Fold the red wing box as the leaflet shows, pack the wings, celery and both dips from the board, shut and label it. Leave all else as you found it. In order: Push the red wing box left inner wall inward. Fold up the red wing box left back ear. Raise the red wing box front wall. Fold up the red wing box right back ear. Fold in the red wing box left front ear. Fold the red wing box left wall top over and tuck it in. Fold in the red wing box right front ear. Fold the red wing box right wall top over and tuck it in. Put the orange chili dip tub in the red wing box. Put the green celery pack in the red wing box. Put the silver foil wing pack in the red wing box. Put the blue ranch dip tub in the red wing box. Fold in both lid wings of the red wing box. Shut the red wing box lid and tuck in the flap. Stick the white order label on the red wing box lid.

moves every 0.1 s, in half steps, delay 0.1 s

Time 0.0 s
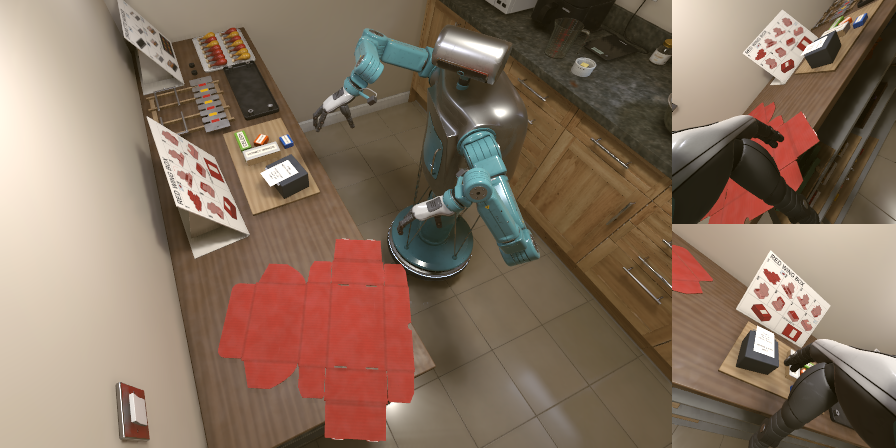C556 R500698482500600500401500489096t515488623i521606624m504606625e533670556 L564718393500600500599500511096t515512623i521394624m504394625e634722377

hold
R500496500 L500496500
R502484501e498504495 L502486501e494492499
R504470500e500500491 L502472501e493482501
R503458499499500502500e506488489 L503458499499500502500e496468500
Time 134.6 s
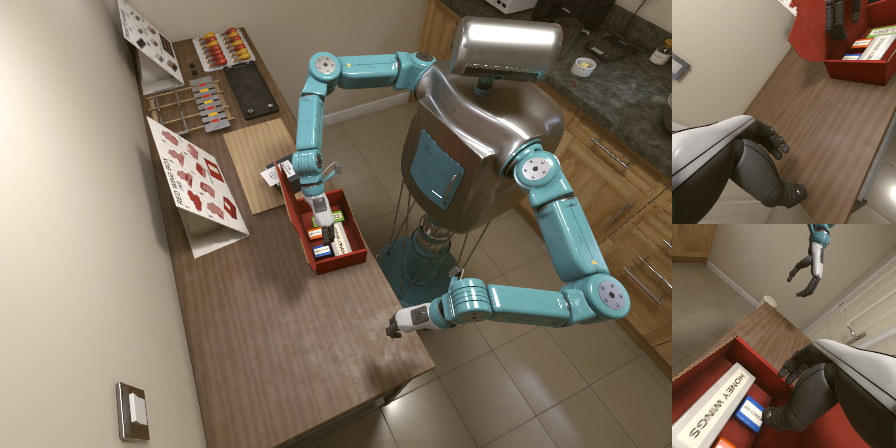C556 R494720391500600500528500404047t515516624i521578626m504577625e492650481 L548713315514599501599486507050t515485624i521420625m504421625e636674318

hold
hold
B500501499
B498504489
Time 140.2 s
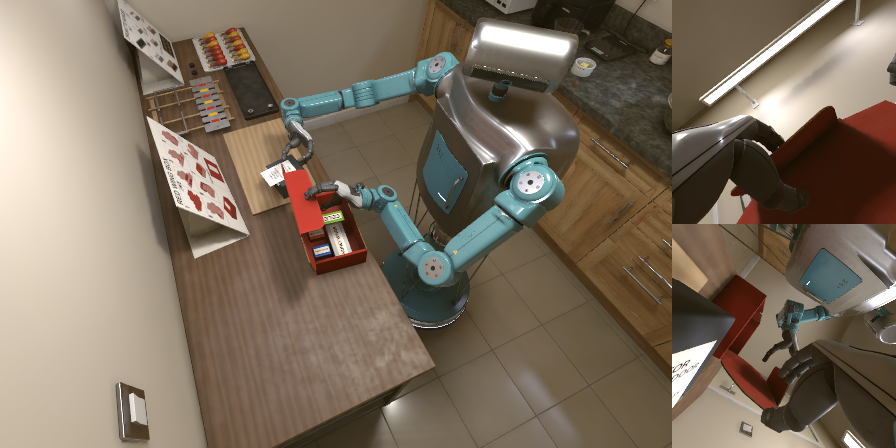C556 R466708453461511409591487460050t515514624i521579626m504579625e528698525 L486703405409531474530595509062t515492624i521416626m504414625e571711355

L506534501514498448500i500506499e501502503
L502538496514502448500t500497500i500502500m500503500
L534528491507518456500t500495500i500499500m500501500
L569516480497536467500t500495500i500497500
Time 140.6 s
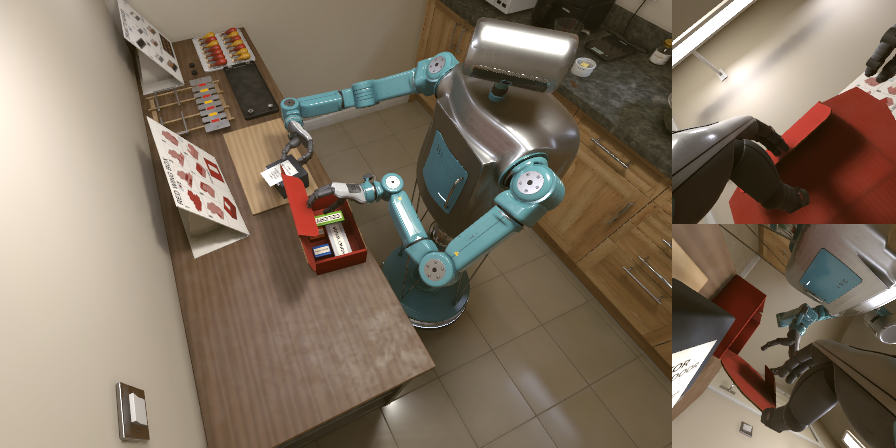C556 R466708453461511409591486460050t515514624i521579626m504579625e528698525 L489711406425563479561578517060t515490624i521418626m504414625e572712355

L567506459485548481500t500498500i500502500m500501500e554460377
L544502439476554490500t500493500i500508500m500503500e561428360
L524502429473556495500t501486498i500513498m500506499e572408364
L520502424472556497500t500499500i500501500m500504500
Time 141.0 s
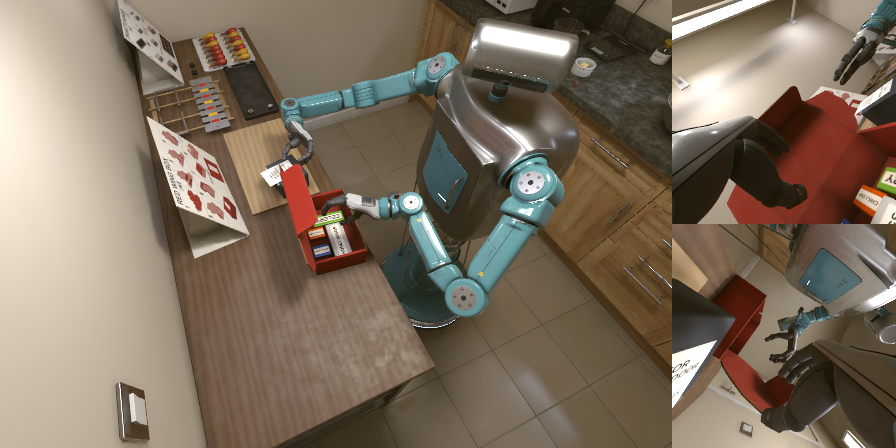C556 R466708453461511409591486460050t515514624i521579626m504579625e528698525 L501713397430571496571569484050t515484624i521422626m504416625e583704332

L518500424470556500500t500505500m500503500
L515498424470556505500
L512498427471550516500t500503500
L508498434472546526500
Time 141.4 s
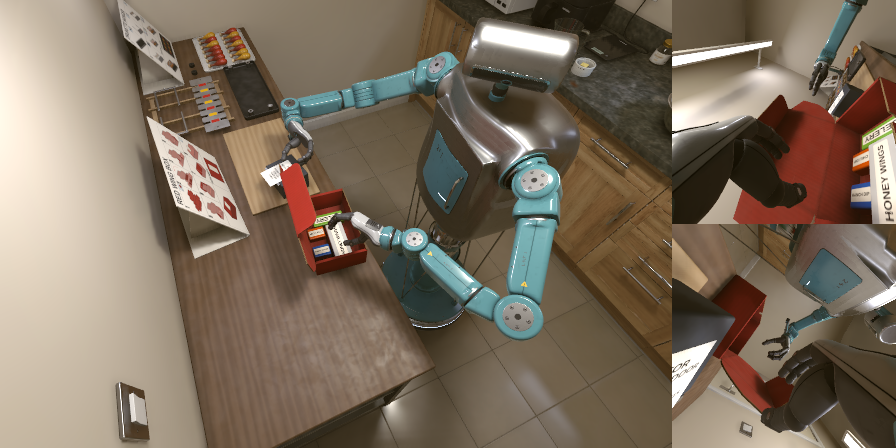C556 R466708453461511409591486460050t515514624i521579626m504579625e528698525 L505713382429570509554562443050t515485624i521421626m504420625e599685312

L507502445474540532500
L504502450477536535500
L504504450477534540500
L503502447477536542500e524556524
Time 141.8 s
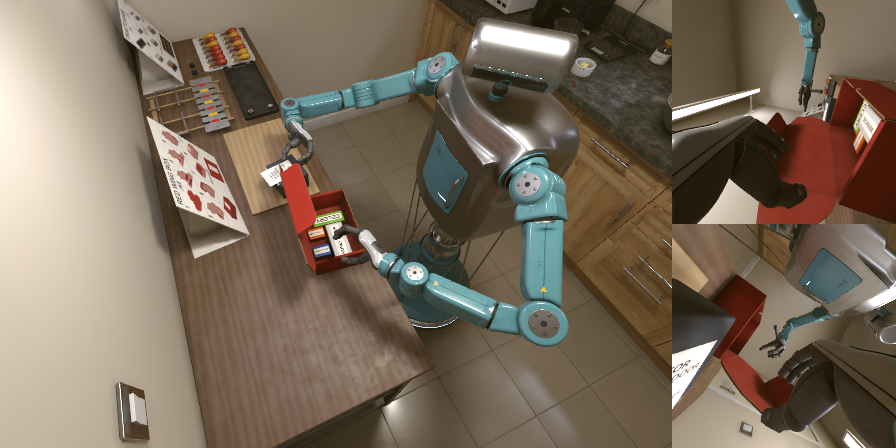C556 R466708453461511409591486460050t515514624i521579626m504579625e528698525 L506712370418554519520557421050t515485624i521421626m504420625e612688311

L503500447476536544500e501536519
L501498446476536544500
L501500446476538544500
L500500448476538544500
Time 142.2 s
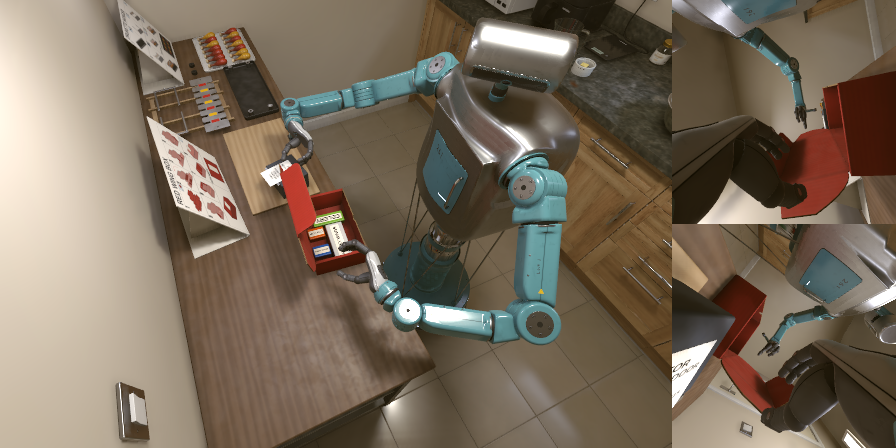C556 R466708453461511409591487460050t515514624i521579626m504579625e528698525 L507712359411531534480542411050t515485624i521421626m504420625e613697315

L489500453476536544500
L472502460477534540500
L455504483483524527500
L443502508492512511500
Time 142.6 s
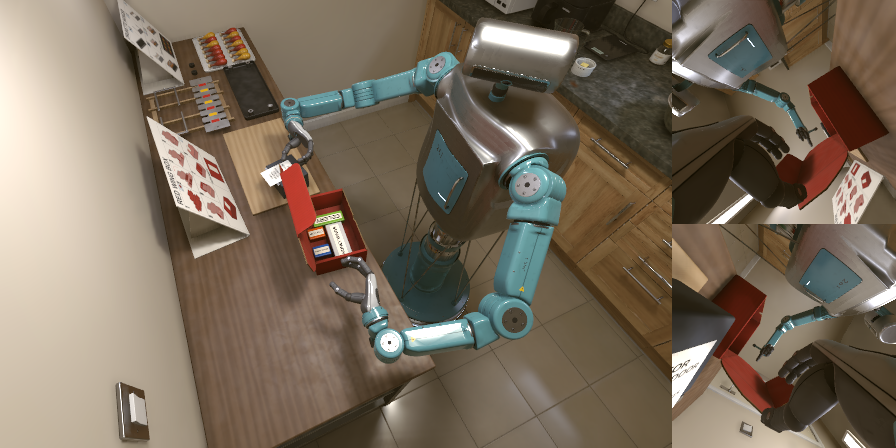C556 R466708453461511409591487460050t515514624i521579626m504579625e528698525 L503711350416512553449517416050t515485624i521421626m504420625e600699319

L457502518
L479500509
hold
L501500498
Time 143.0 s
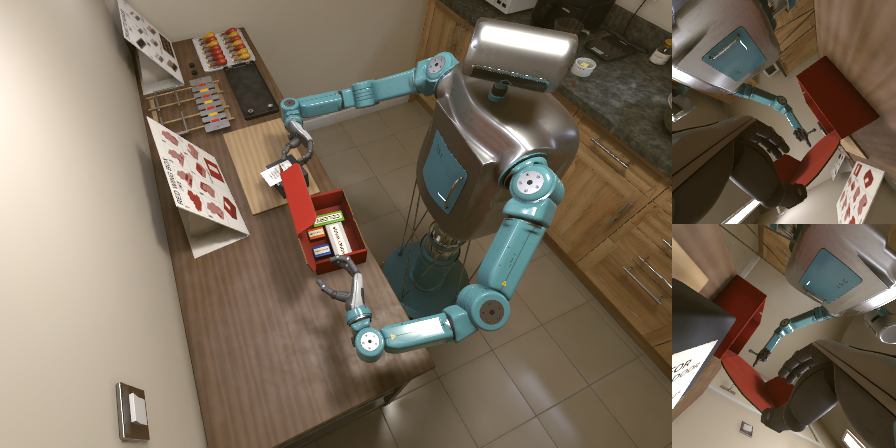C556 R466708453461511409591486460050t515514624i521579626m504579625e528698525 L496712352418511556446514417050t515485624i521421626m504420625e588698324

hold
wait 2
R499500502
hold
hold
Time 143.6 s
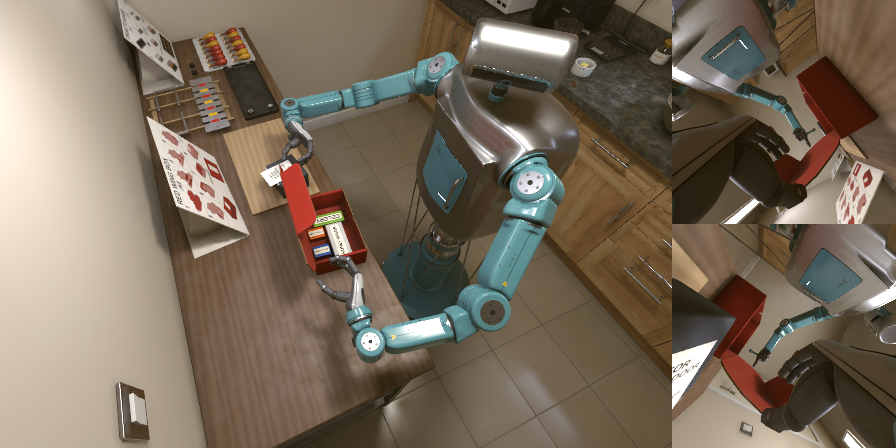C556 R466708453461511409591486460050t515514624i521579626m504579625e528698525 L496712352417511555446514417050t515485624i521421626m504420625e588698324

hold
R485504469t500504500i500496500m500496500e488506464 L472504519t500496500i500504499m500504500
R470508441t500505500i500495500m500495500e474504434 L445506534t500495500i500505499m500509500
R470508437t500505500i500494500m500495500 L440508536t500495500i500505500m500507500
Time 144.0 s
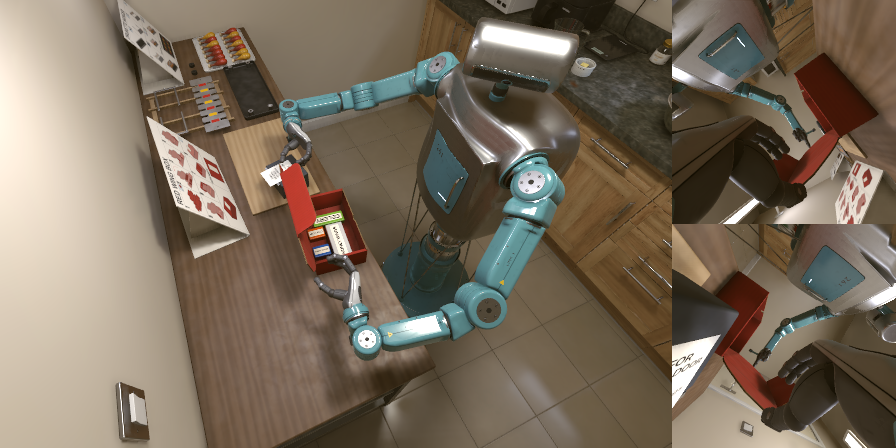C556 R464709449461511408591486460046t515516624i521577626m504577625e527699522 L493712355418511555446514417046t515484624i521423625m504422625e586698325

R477506454t500504500i500494500m500495500 L455506528t500496500i500504500m500505500
R488502476t500504500i500494500m500495500 L477502517t500496500i500504500m500505500
R498502492t500504500i500494500m500495500 Li500504500
Rt500504500i500494500m500495500 Lt500497500i500504500m500505500
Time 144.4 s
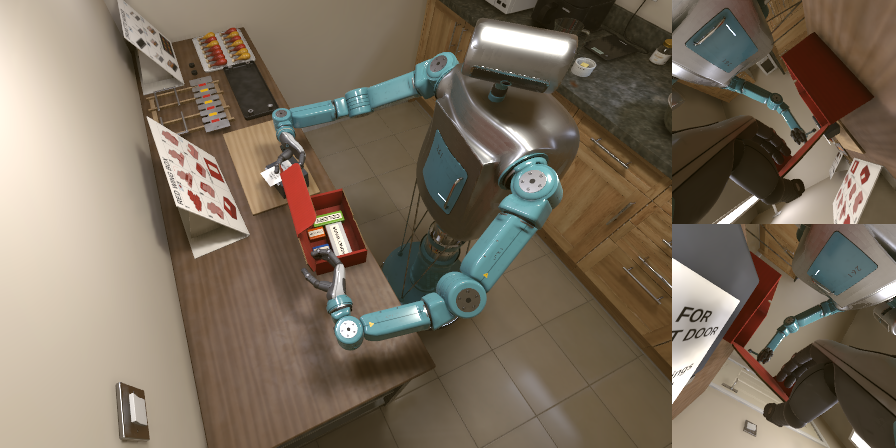C556 R460710441461511408591486460034t515521624i521569626m504571625e522697511 L485713360418511555446514417034t515479624i521428625m504431625e576697331

R500500500t500504500i500494500m500495500 Lt500496500i500504500m500505500
Rt500504500i500494500m500495500 Li500504500m500505500
Rt500505500i500494500m500494500 Lt500496500i500504500m500505500
Rt500505500i500493500m500494500 Lt500496500i500504500m500505500
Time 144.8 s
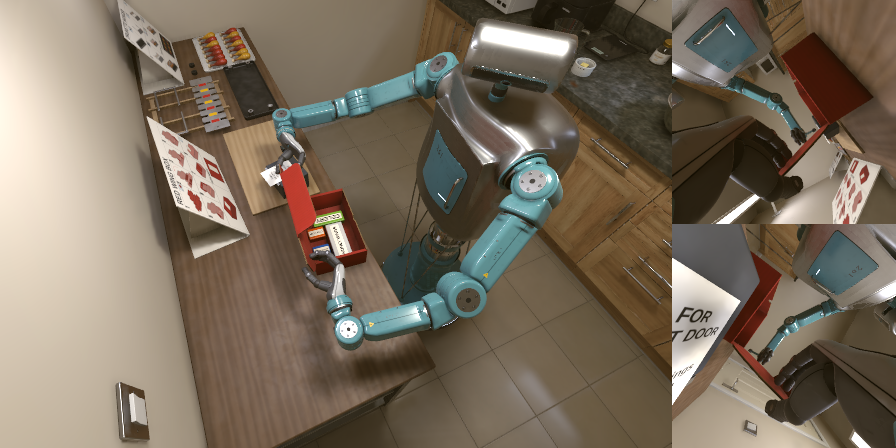C556 R460710441461511409591486460022t515526624i521562626m504565626e522698511 L485714360417511555446514417025t516475624i521433625m504437625e576697331

Rt500505500i500493500m500494500 Lt499496500i500504500m500505500
Rt500505500i500493500m500494500 Lt499496500i500504500m500505500
Rt500502500i500498499m500494500 Lt500496500i500504500m500505500
Rt499500500m500494500 Lt500496500i500504500m500499500
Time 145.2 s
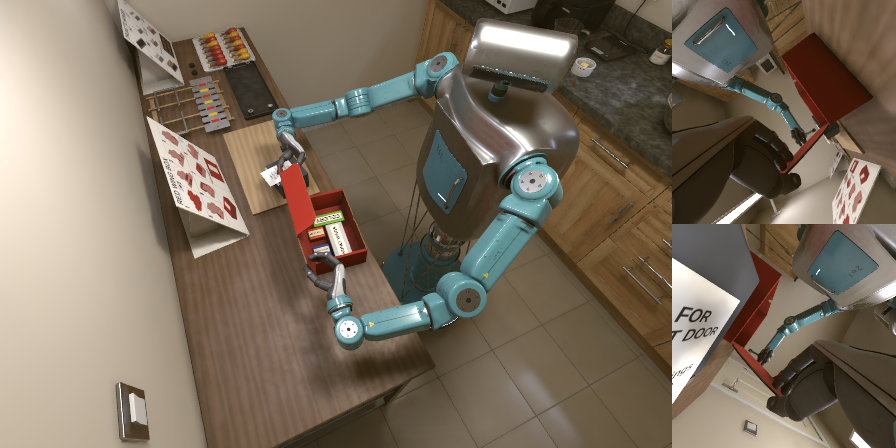C556 R460710441461511409591486460011t516530625i521556627m504557626e522698512 L485714360418511555446514417015t515470624i521438625m504442626e576697331

Rt500502500i500498499m500497500 Lt500495500i500504500
Rt500510497i500491498m500498498 Lt500501500i500505500
Rt501518495i499487496m501497497 Li500505500
Rt502522492i498484494m501494496 Lt501493498i500503499m500503499
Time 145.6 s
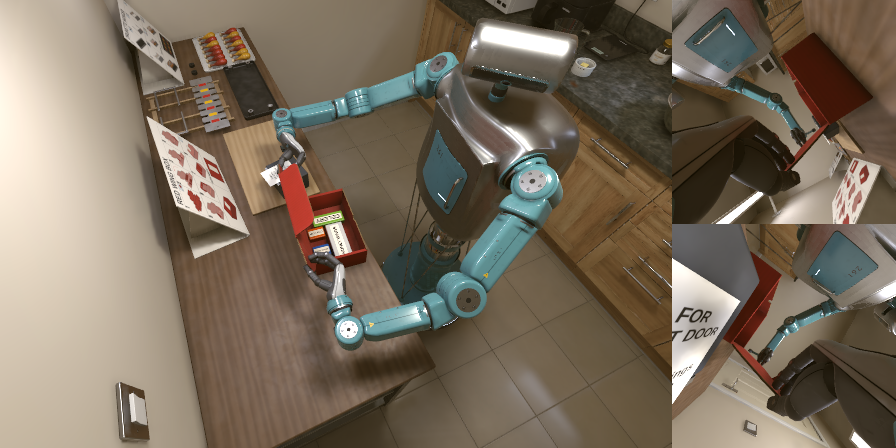C556 R460710441461511408591486460007t515532624i522554626m504554625e522698512 L485714359417511555446514417012t515469625i521443626m504441625e576697331

Rt502518494 Lt501483495i500506497m500506498
Ri499483493 Lt502477492i499508495m500507497
R500500500502504501500 L502500501500498500500t502484495i499510496
R515500501502512501500 L514500508497488501500i499512495m501505498
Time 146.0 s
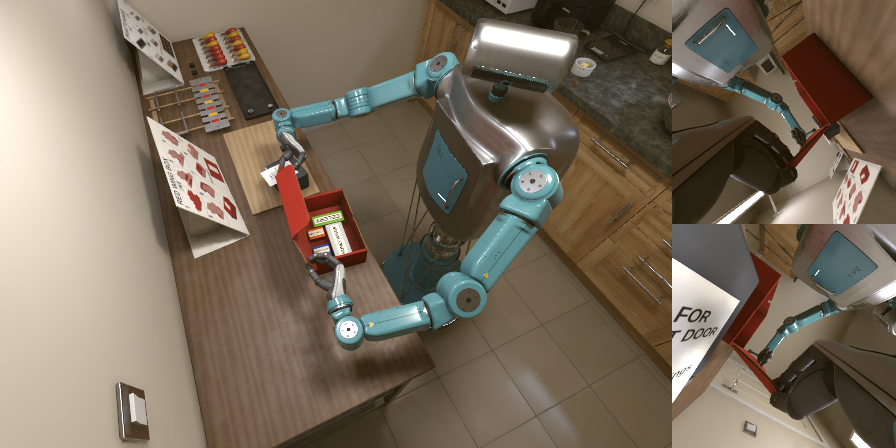C556 R460710441462511408591486460001t515536623i518553626m505552624e522697511 L485713360418511555446514417002t515461622i521444624m504445624e576697331

R535498503504524502500e561554564 L530498516496478500500
R549496501506532501500e579558576 L541496524495470497500
R553498499508540502500 L541498529495462497500t502486495m500505498
R553502494508546502500 L537502533492456498500
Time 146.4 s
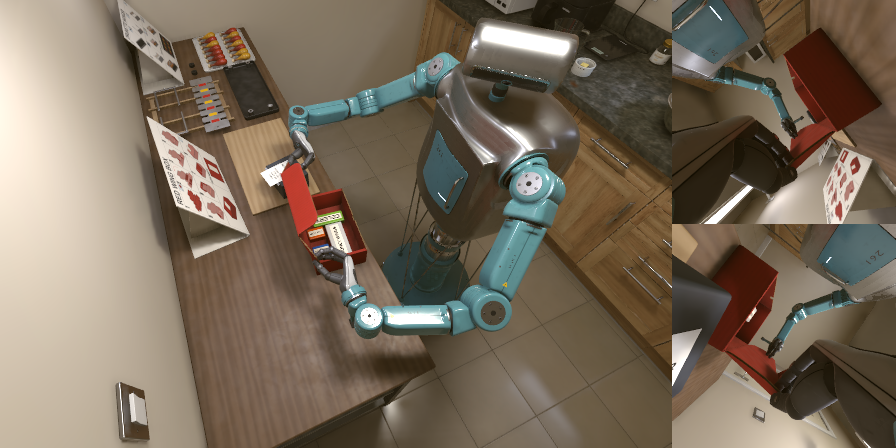C556 R467709441445514417582489444000t514536623i518551625m505551623e532706523 L490712362409514540461511408001t515461623i520446624m505445624e591701325

R553506490508552502500 L535504537490452497500i500508497m500505498
R545506488506544501500m500498500 L528504533493458496500
R530506491504530500500 L516504525496472498500
R515506492504522500500 L507506517498480499500
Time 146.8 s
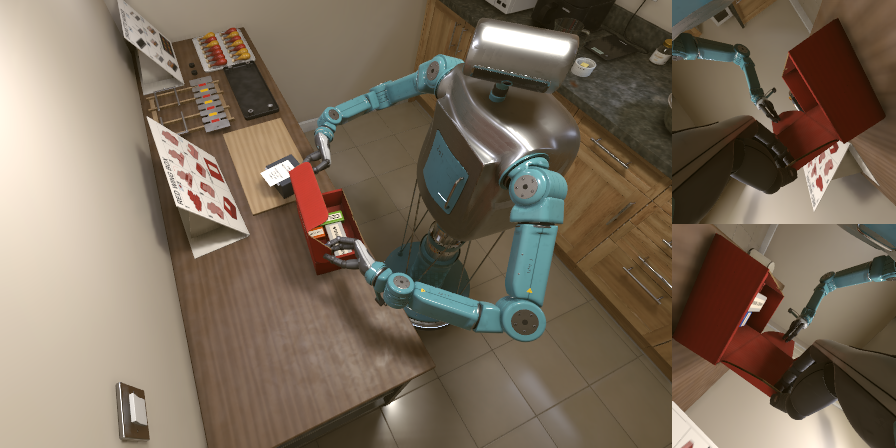C556 R475709440422516440560494420000t514536623i518550625m505551624e546709537 L497713368402516510491506401000t515462623i521448623m504445624e608700318

R515506492504518500500e493466526 L506506514498482499500t503484495m500506498
R518508492503516499500e498478517 L507504522498484499500
R518508492503516499500e508504502 L505504521498484499500
R520506484502516501500e527546476 L506502519498482499500
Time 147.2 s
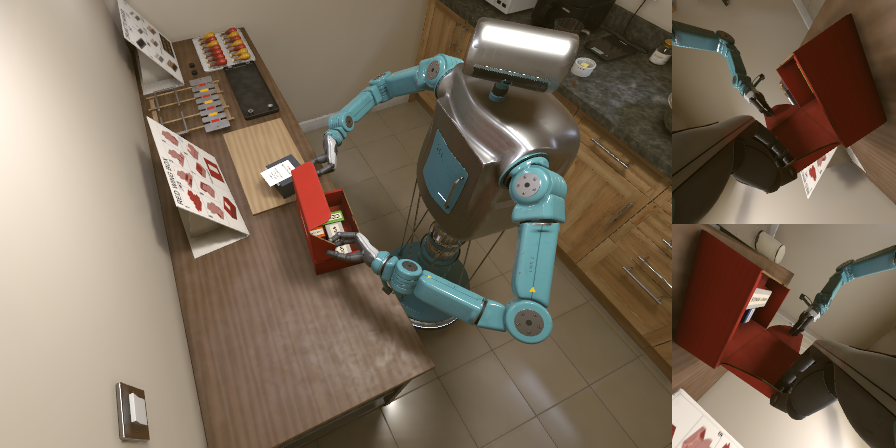C556 R478709439414517451549496413000t514536623i518549625m505551624e546703543 L498713371401516497504504400000t514461624i521448623m504446624e608695315

R518506483504522502500e550584445 L505504516496478498500
R516508486504528500500 L505506516495474497500
R516508488505530498500 L506508519495474497500
R520512484507530499500 L506510528495472497500t503484494m500507497
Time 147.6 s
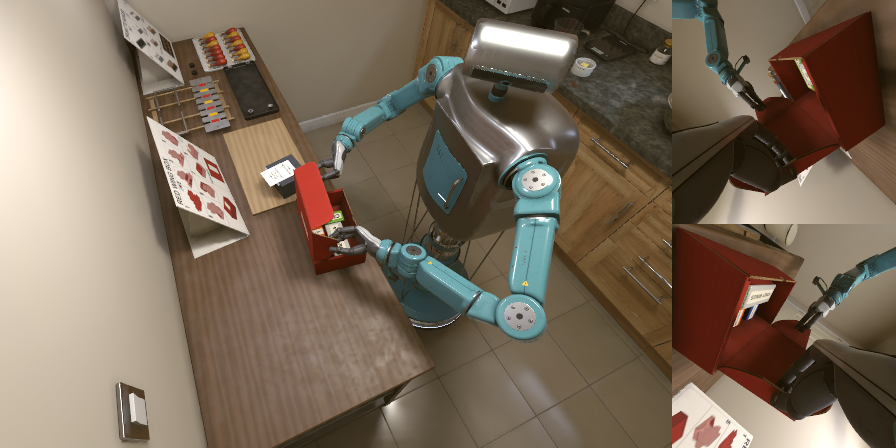C556 R482710436407516466534499406000t514536623i518549625m505551624e555717534 L500713374404516480521502402000t515461624i521448624m504446624e600682311

R527520478506532501500 L505514537495466497500
R534528484503526504500 L512524538494470499500
R534536496501512507500t504517494i501486494m500498499 L519532528496484503500
R532542504500504509500 L524538515495494509500e502536517
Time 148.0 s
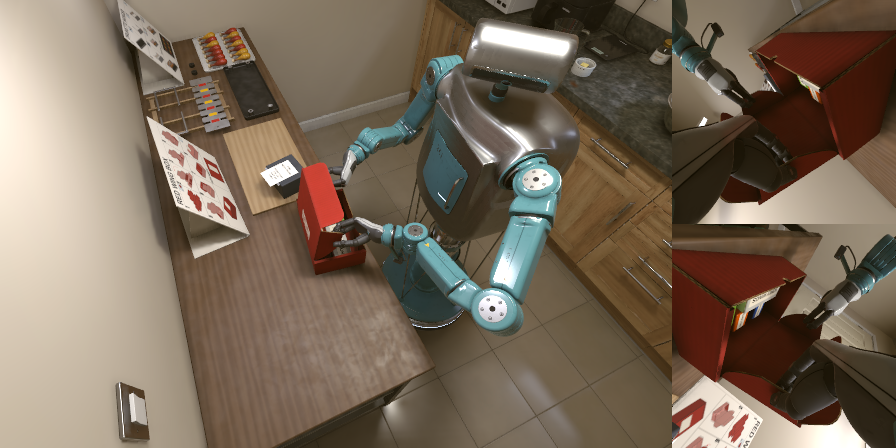C556 R488713434402514485515501401000t514536623i518549625m505550624e571730516 L502717380410515460541498409000t515461624i521448624m504448624e590687316

R528548508499500511500 L523544508495498513500e511534513
R525554509499500511500t502518494i496490496 L520548504497500514500
R519556510498500508500i495491496m500500501 L518550500499502511500
R511544508499500506500 L513540498499500506500
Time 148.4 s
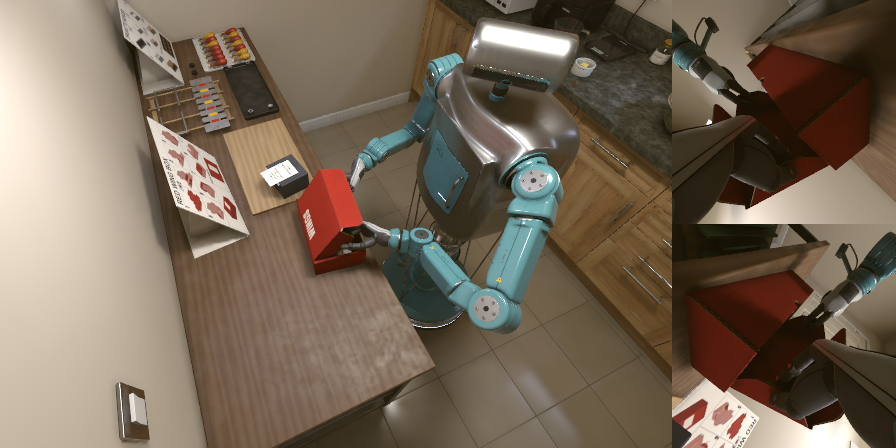C556 R494722436401505485515500401000t515536624i523549625m505550623e583731518 L507725381409505458542500409000t515461624i521448624m504448623e592694319

R504524505t503518493i498488494 L505522498499500502500
hold
hold
hold
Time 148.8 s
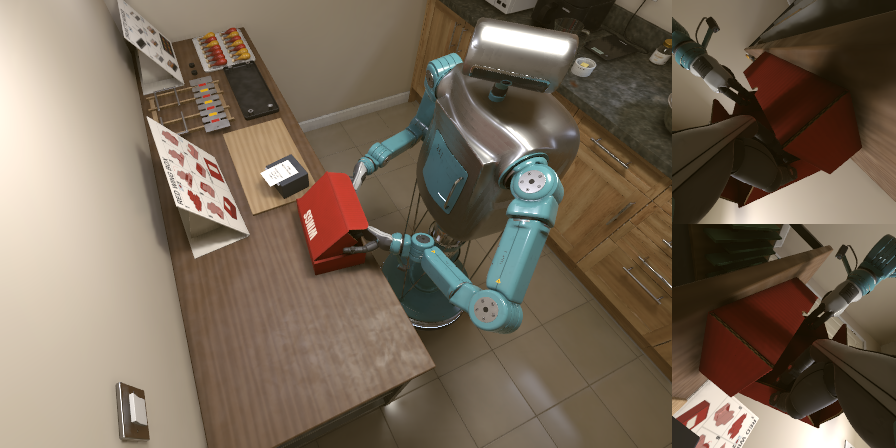C556 R495725437401502485515500401000t515536624i522549625m505550624e587730520 L509728381409503458542500409000t515461624i521448624m504448623e594697320

Lt502492497i500503499m500502499
Rt504517494m500498499 Lt499500500i500501500m500501500
Lt500501500i500499500m500499500
Lt500501500i500498500m500498500
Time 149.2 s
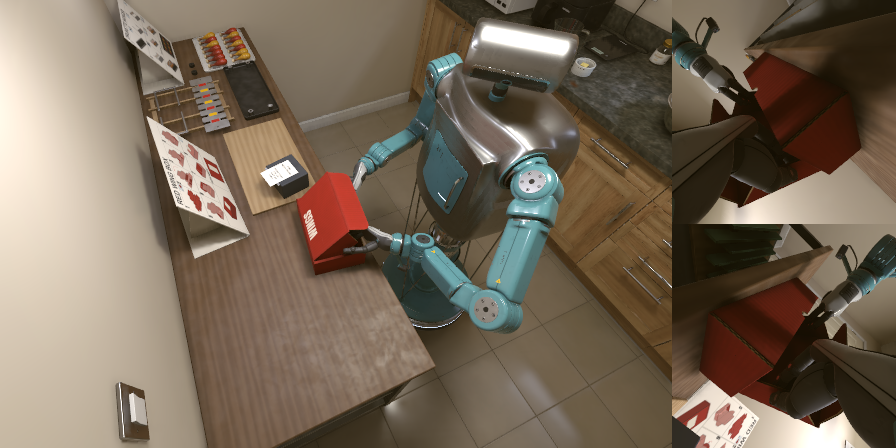C556 R495725437401502485515500401000t515536624i523549625m505550624e587730520 L509728381409503458542500409000t514463624i521448624m503448624e594697320

Lt501501499i500497500m500497500
Lt501501499i500496500m500497500
Lt501505500i500494501m500493501
Lt501506500i500494501m500493501
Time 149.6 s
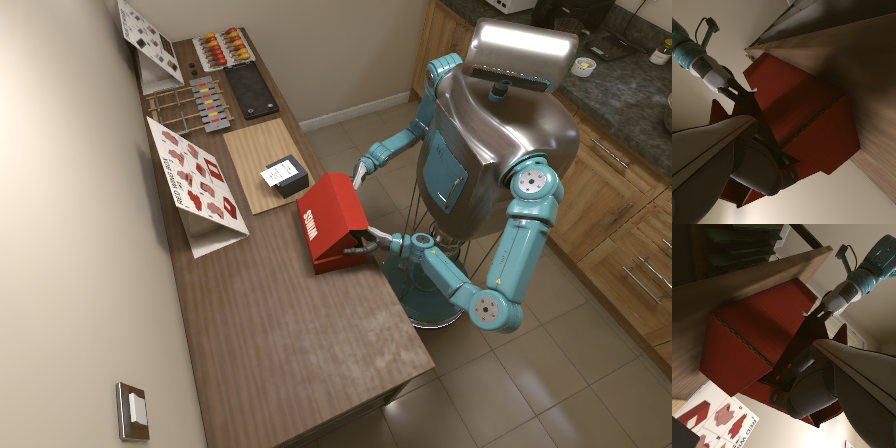C556 R495725437401502485515500401000t516536624i523549625m505550624e587730520 L509728381409504458542500409006t514465624i521444624m503444623e594697320

Lt501504500i500495501m500494501
Lt500501501i500497501
L514502503502504496500i500498501m501498501
L542504511504512488500
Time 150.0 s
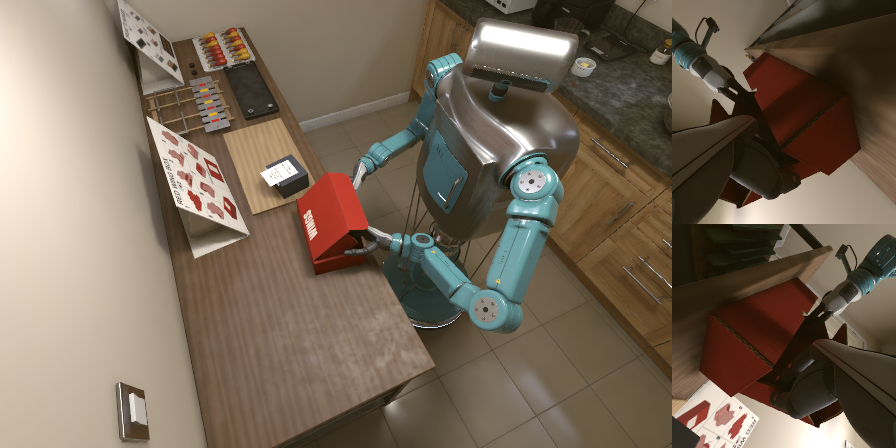C556 R495725437401502485515500401000t516536624i523549625m505550624e587730520 L509728381409504459541500409017t515470624i521438625m503437625e594697320

L559504513504514488500
L558504515
Rt505518494i497487494m500499500 L547498493506508489500
L535486455515516476500e556428450
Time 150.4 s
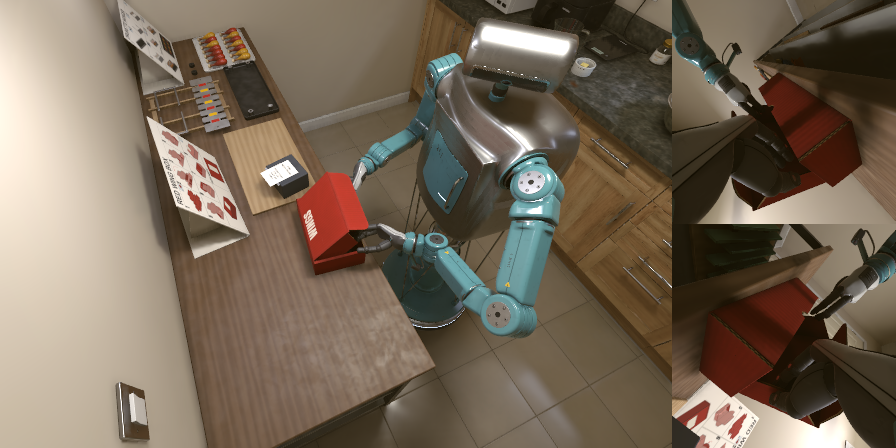C556 R495725437401502485515500401000t516536624i523549625m505550624e587730520 L520730384407511466534500406018t515469625i521437626m504437625e600696317

L523474431525518466500t500504500i500495500m500496500e569398444
L511466433533514459500t500510500i500490500m500490500
L501454451540504458500t500515500i500485500m500486500
L497446467544490460500t500517500i500483500m500485500
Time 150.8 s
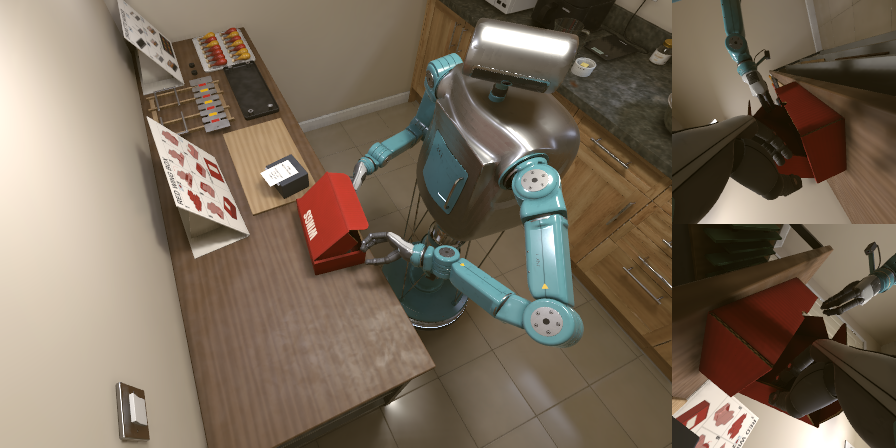C556 R495725437401502485515500401000t516536624i524549625m505551625e587730520 L525725372410540481526511404031t515476625i521430626m504430625e613678307

L495442475546480461500m500488500
L494444477546476461500
L491444484545474463500
L488446493542470464500
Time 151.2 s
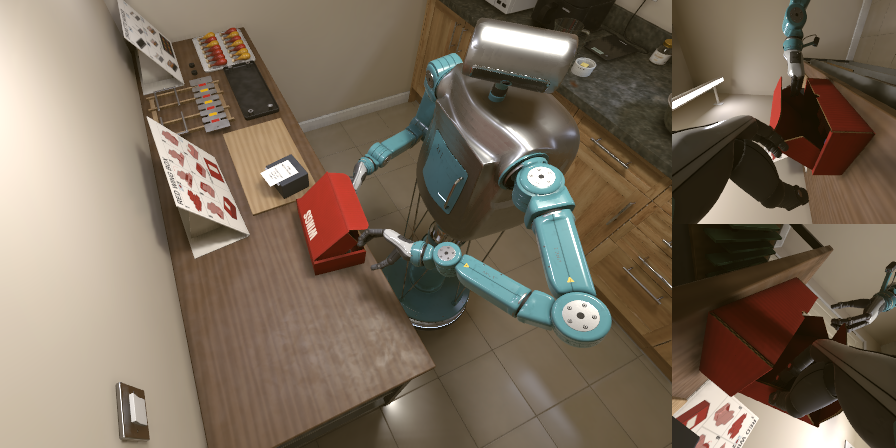C556 R495725437401502485515500401000t516536624i524549625m505551625e587730520 L525713367428569488545533417059t515490625i521416626m504416625e619667305

L483452511536462462500
L476456528529456463500
L472460540523454465500e397468515
Rt505518493i496486493 L471460541522452464500e391462521
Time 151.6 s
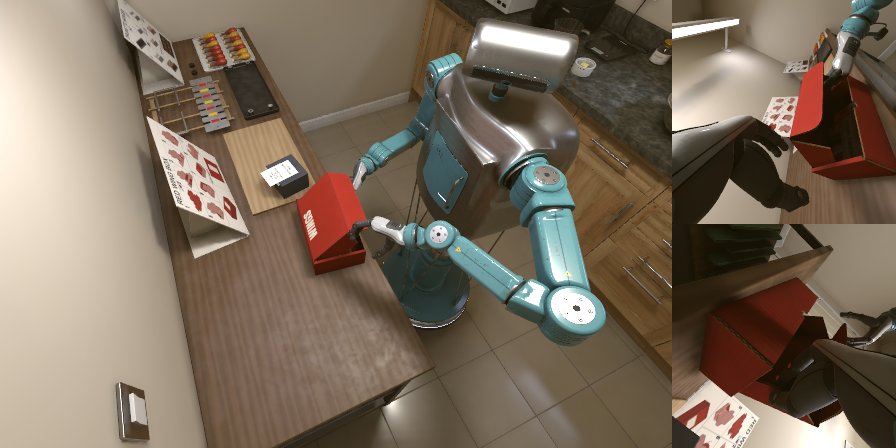C556 R495725437401502485515500401000t516536624i524549625m505551625e587731520 L521704371452587491574535443060t515490625i521416626m504416625e611661305

L471460541521450466500e390462532
L469462545521450466500e391458544
L465472556518452466500e387456560
L461484577514452469500e377460582
